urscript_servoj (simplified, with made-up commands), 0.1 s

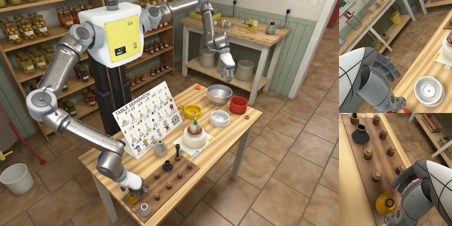R joints 42 62 -69 83 85 -41 -13, 605 -407 70, -24 -9 -97, 75 62 -25, 56, tips 13 15 134, 26 87 135, 7 87 136, -11 44 71. L joints 49 95 -79 125 49 -26 43, 542 407 282, 0 0 -100, -91 41 0, 42, tips 14 -21 134, 26 -80 135, 7 -80 135, -11 -44 71. Torso joints 869. Base. Camera 1123 -687 971, -54 56 -63, 72 69 -1
right: servoj([0.7338, 1.0766, -1.2014, 1.4531, 1.4807, -0.7108, -0.2280])
right: rq_move(117)
right: set_thumb([0.013, 0.015, 0.134])
right: set_index([0.026, 0.087, 0.135])
right: set_middle([0.007, 0.087, 0.136])
right: set_ring([-0.011, 0.044, 0.071])
left: servoj([0.8526, 1.6616, -1.3775, 2.1768, 0.8636, -0.4529, 0.7418])
left: rq_move(151)
left: set_thumb([0.014, -0.021, 0.134])
left: set_index([0.026, -0.080, 0.135])
left: set_middle([0.007, -0.080, 0.135])
left: set_ring([-0.011, -0.044, 0.071])
set_torso([0.869])
set_base([0.000, 0.000, 0.0000])

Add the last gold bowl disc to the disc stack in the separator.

right: servoj([0.7314, 1.0650, -1.2012, 1.4351, 1.4866, -0.7094, -0.2453])
right: rq_move(116)
right: set_ring([-0.011, 0.044, 0.070])
left: rq_move(150)
left: set_thumb([0.014, -0.022, 0.134])
left: set_ring([-0.011, -0.044, 0.070])
